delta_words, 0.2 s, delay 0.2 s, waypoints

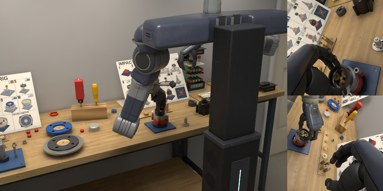R 222 468 1635, 1 100 -1, -99 1 -12, 32, tips 15 24 125, 24 70 125, 6 71 125, -10 40 66, -22 39 60. L 68 644 1496, -1 100 0, -34 -1 -94, 45, tips 15 -15 125, 24 -75 125, 6 -76 125, -10 -43 56, -22 -42 51. Base. Camera 743, -1 36 93, 100 2 0

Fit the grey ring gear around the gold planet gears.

R right 0 cw 1 open 1t500499500i501500500m500500500r499500500l500500500 L down 11 away 1 close 15t501487498i499505499m500506498r500501500l501500500 B500500500
